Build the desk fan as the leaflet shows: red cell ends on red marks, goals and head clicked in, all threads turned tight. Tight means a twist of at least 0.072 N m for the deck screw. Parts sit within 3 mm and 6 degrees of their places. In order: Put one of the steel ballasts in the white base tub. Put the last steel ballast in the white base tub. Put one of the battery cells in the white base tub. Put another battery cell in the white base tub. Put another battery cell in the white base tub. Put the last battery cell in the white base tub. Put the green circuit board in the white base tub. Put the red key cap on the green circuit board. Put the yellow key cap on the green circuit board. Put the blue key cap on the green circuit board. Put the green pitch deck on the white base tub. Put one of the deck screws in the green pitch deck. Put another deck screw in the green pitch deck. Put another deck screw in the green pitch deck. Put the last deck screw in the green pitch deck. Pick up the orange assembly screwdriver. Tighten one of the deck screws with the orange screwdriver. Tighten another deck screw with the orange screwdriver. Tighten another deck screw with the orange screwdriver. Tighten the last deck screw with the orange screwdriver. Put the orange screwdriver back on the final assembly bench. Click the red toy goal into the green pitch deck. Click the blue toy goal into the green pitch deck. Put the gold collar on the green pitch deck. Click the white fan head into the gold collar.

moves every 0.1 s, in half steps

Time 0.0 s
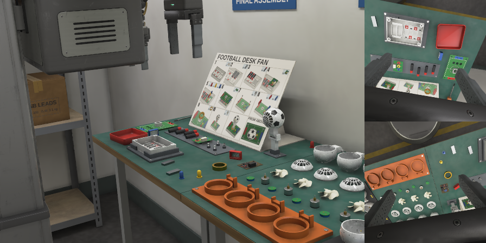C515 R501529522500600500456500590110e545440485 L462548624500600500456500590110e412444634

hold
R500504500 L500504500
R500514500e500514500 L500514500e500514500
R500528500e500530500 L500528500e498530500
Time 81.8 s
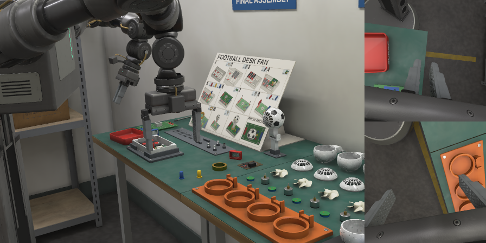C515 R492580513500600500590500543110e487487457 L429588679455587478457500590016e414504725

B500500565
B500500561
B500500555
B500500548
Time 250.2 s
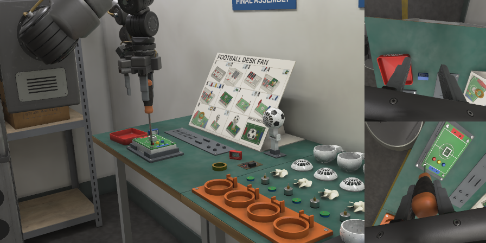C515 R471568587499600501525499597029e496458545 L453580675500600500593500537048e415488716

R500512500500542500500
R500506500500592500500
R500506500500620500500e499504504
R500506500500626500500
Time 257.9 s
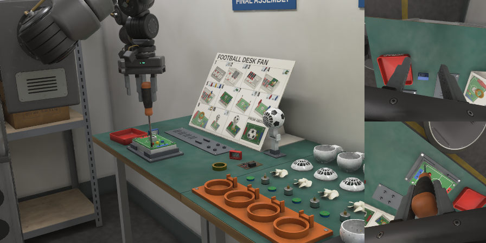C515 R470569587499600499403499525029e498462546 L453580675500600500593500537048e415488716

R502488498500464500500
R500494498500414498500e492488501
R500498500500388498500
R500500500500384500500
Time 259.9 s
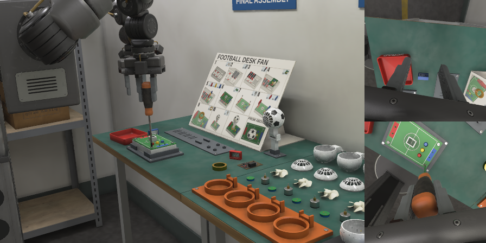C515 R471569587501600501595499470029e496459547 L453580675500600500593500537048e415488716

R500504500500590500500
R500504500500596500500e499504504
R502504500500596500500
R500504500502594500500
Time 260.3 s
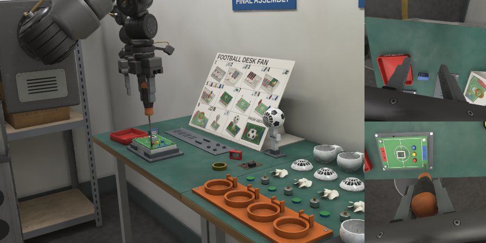C515 R471569587501600500560499420029e496460547 L453580675500600500593500537048e415488716

R500504498502584498500e501504504
R500504500500572500500
R502504500500566500500
R502504500500562500500
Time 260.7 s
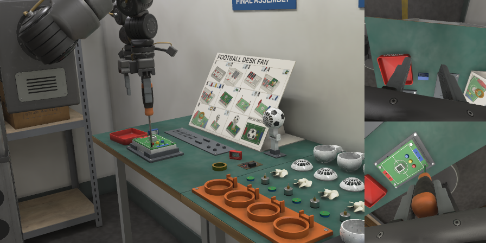C515 R471569587501600499512499401029e497460547 L453580675500600500593500537048e415488716

R502504500500542500500
hold
hold
hold
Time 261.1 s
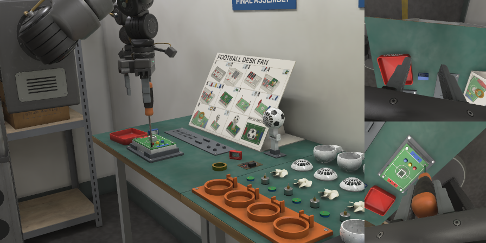C515 R471569587500600499495499400029e497461547 L453580675500600500593500537048e415488716

R500504500500494498500e496498503 L506494489
R500504500502486498500e496496503 L514484474498500500500
R500502498 L525472449490500497500
R500498498 L533464432481500491500
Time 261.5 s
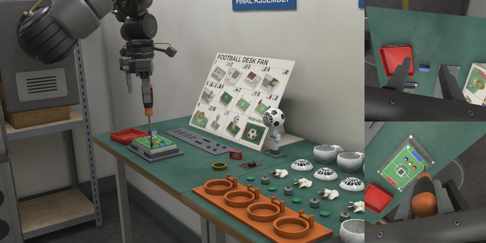C515 R470569587501600500502500400029e496460547 L456576668502600496593500537048e418486715

R500490498500500500500 L537460420471502488500
R500480500 L537456418464500485500
R500470502 L535456418456500482500
R503468504504498501500 L535456420454500482500e467524522
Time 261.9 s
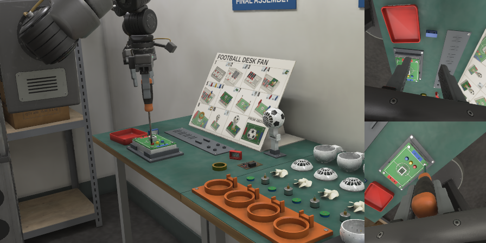C515 R471565587501600500502500400029e496458545 L463568652512595471593500537048e416487716

R520472519520488501500 L537456420452500482500e469528520
R534482533540476503500 L539456420454500482500
R545490542559468510500 L539456416454500482500
R547496544567464515500e585586360 L541458415456500482500
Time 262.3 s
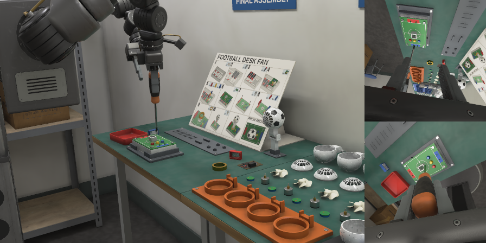C515 R477562594494596529518529406029e503461530 L470559636522580444593500536048e412493719

R543498538561468514500e572598368 L542468411462500483500
R534498533549474512500 L540480408468500486500
R525498525533482510500 L533502420479500491500
R520498519519490507500 L526518437488500496500
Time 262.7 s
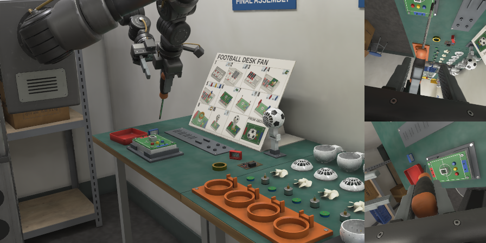C515 R484561600480582554529557423029e514479509 L478556619527566430593500536048e419500717

L518526458
R503500504504498501500 L510520473
L504512488
hold
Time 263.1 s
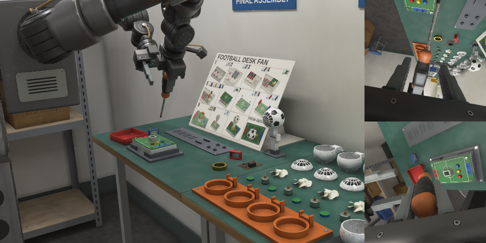C515 R485561601479580556529559425029e515482507 L480560614528565429593500536048e425504714

hold
hold
L503506490e511500493
L507514481498500498500e517506490
L512526469
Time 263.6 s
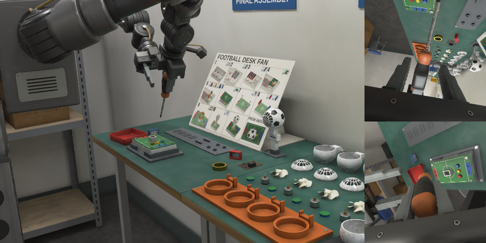C515 R485561601479581555529559425029e515481507 L481562612528564429593500536048e427504713

L515532464
R500498500 L515530466
L512524471
L507518479
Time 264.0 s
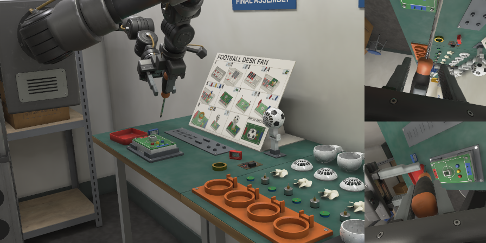C515 R485561601479581555529559425029e515481507 L483568605528564429593499536048e434509709

L504514484
hold
hold
L500500500
L500500500500500500468
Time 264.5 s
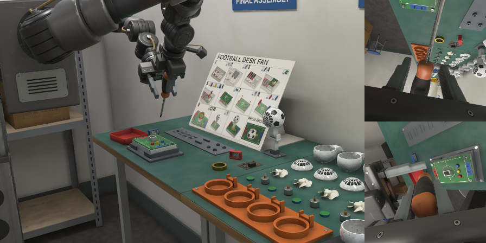C515 R485561601479581555529559425029e515481507 L484569604528564429593499536048e436510708

hold
hold
hold
hold
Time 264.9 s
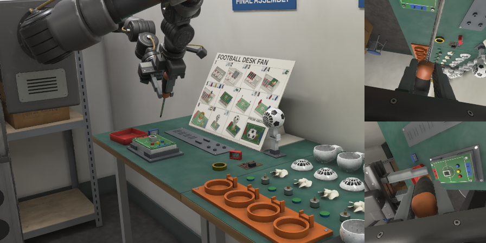C515 R485561601479581556529559425029e515481507 L484569604528564429593499536026e436510708

hold
hold
hold
R500500500500500500521
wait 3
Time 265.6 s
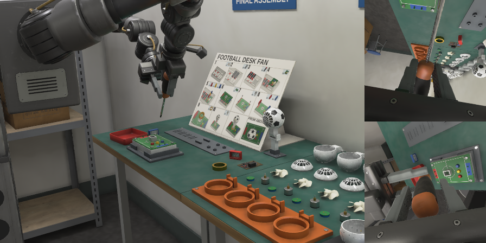C515 R485561601479581556529559425050e515481507 L484569604528564429593499536026e436510708

R501492494
R504480486
R510458471
R516436456
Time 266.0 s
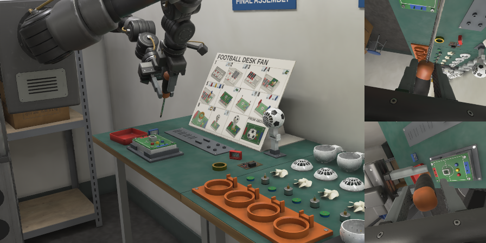C515 R486557598479581556529559425050e514479503 L484569604528564429593499536026e436510708

R525438435496500498500e470454423
R529464413488500496500
R533502401481500493500 L499502508500498500500
R535532402473500490500 L499506524
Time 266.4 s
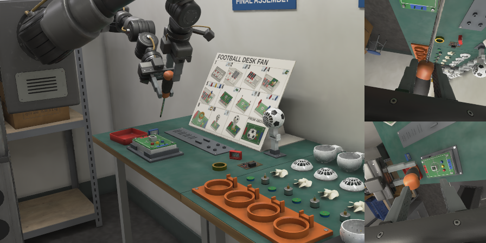C515 R491550582482584550531554421050e508472487 L484569604528564429593499537026e436511708

R532554407467500488500 L499512552502494500500
R532562411463500487500e493482507 L499520585508486503500
R529564413460500485500e499484522 L498524607513472508500
R529562413460500485500e502488531 L499526615517460510500
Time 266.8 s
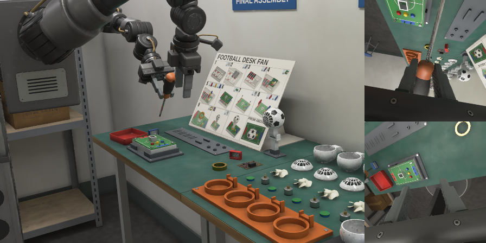C515 R498561564489595529534531411050e507470486 L484573619534568435589500546026e426510714

R530562411462500485500e509502527 L499528617521452513500
R532564409465500487500e516524516 L499530617522450517500
R529560415471500488500e520538503 L499528617520448519500
R526554425479500491500e518550484 L499528619518448520500
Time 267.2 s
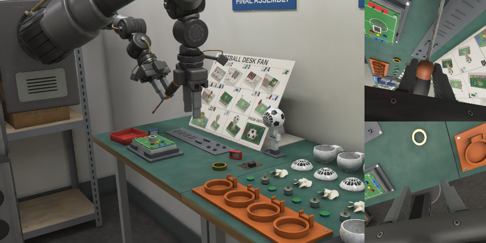C515 R503573547498600506536506407050e509474489 L484579643544580459568500573026e417506719

R519542444487500494500e515550476 L497526617517448522500
R511530461e507536477 L495528618515448524500
R507516477 L493526616513448524500
L491528616511448526500e500484498
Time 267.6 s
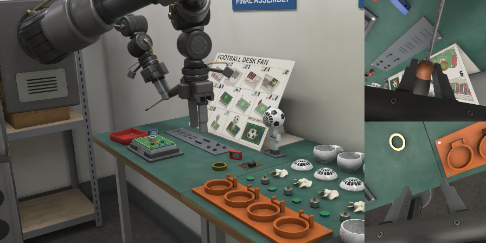C515 R506580538500600500536500407050e511481484 L483584666541589482539500592026e413503720

L495526616509448525500e507482495
L499528615507448527500e515486492
R500502500 L510532608503448527500
R500500500 L525534600501448526500
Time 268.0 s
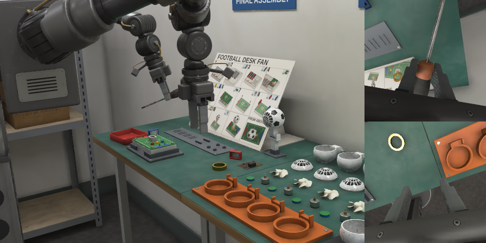C515 R506580538500600500536500407050e511481484 L483590689527596499503500600026e415501719

L543540588498448528500
L561540572497448526500
L574542554495452524500
L580540537495460520500e615530420
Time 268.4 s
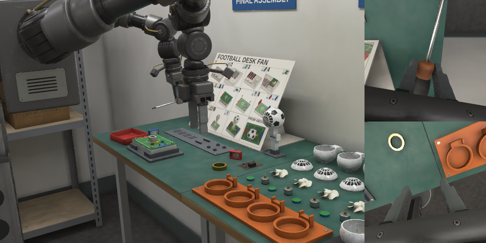C515 R506580538500600500536500407050e511481484 L493598705509600502468500595026e432505710

L580540524494468515500e615534408
L572542517497478510500
L561546514497486506500
L542538505
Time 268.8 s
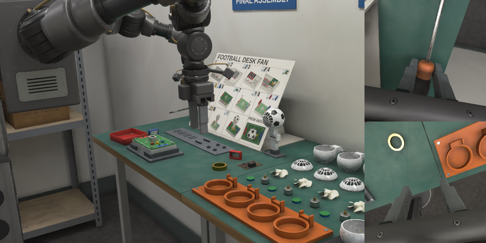C515 R506580538500600500536500407050e511481484 L507607709499600500452500588026e452515691

L522530499
L508524497
L502520500
L500518500
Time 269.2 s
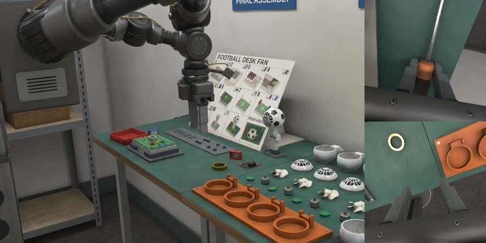C515 R506580538500600500536500407050e511481484 L510612709500600500451500587026e456521685

L500516498
hold
hold
L500500500500500500519
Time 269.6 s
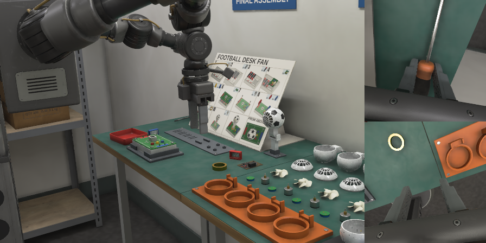C515 R506580538500600500536500407050e511481484 L510614709500600500451500587026e457523684

hold
hold
hold
L500500500
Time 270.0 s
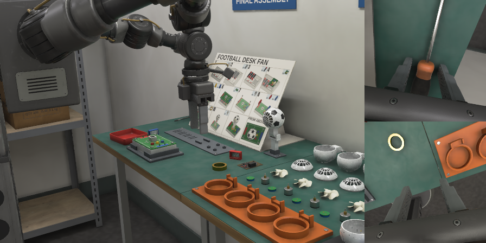C515 R506580538500600500536500407050e511481484 L510614709499600500451500587045e457523684

R505502507 L500492500
R514506520500498500500 L500480500
R527514540500490500500 L500460500
R541520560500480500500 L498442500
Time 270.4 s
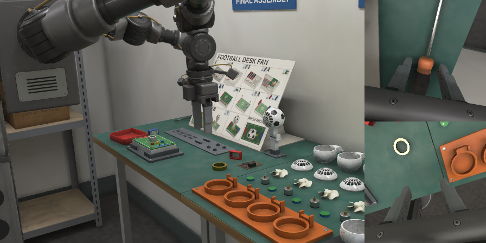C515 R510582543500600500540500408050e513482488 L510609709500600500451500587045e456520686

R551528577500470500500 L484426496500508500500
R559530588500462500500 L465420489500520500500
R561534593500458498500 L442428480500532500500e430416576
R560534595500456498500e511524600 L423440472500542500500
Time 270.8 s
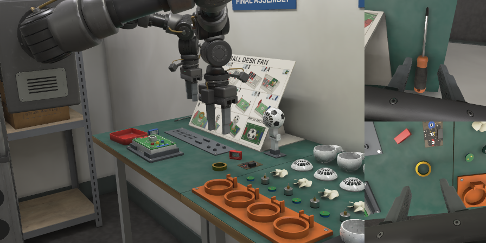C515 R522588560500600500562500422050e517487505 L503594706500600501465499594045e447505697

R557542586500456498500e506526598 L407456468500548502500
R556550580502458498500 L404466465498550502500
R544558562500466500500 L402476463498550502500
R533560545500474498500e506560549 L400478461498550500500
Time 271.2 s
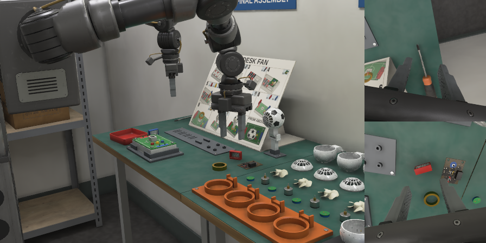C515 R532599575499600499581500441050e518494524 L484588699500600501499499600045e430496710

R517552524500484498500 L398478463500550502500
R507542507 L396478462500550502500
R502524500 L400480463500548502500
R500510498 L404482465498546502500
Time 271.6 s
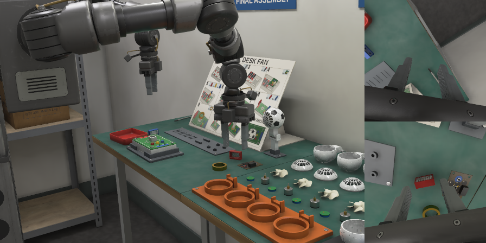C515 R533606577500600499583500445050e519503528 L464583692501600501533499594045e415492718

L415482469498538502500e443486517
L427486472498528502500
L442490478500518502500
L460492485
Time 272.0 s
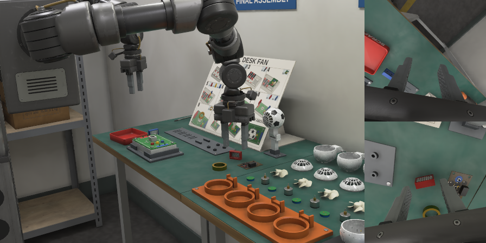C515 R533606577500600500583500445050e519503527 L450580688501600500549499587045e405490721

L477496491
hold
L498500500
hold
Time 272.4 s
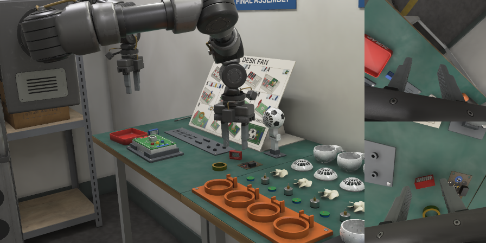C515 R534606577500600500583500445050e519503527 L448580687500600500549500587045e403490721

hold
R498514500
R498530500
R500534500
R500526500
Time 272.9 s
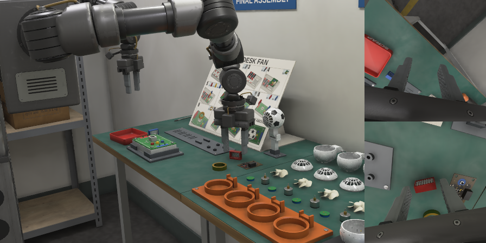C515 R533611577500600500583500445050e519506528 L448580687500600500549500587045e403490721

R500514500502500500500
R500508500502500500480
hold
hold
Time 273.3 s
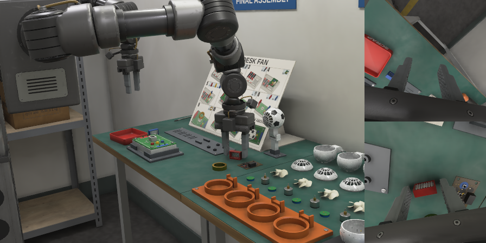C515 R533613577500600500583500445050e519508528 L448580687500600500549500587045e403490721

hold
hold
hold
R498496500500500500494
R498484500
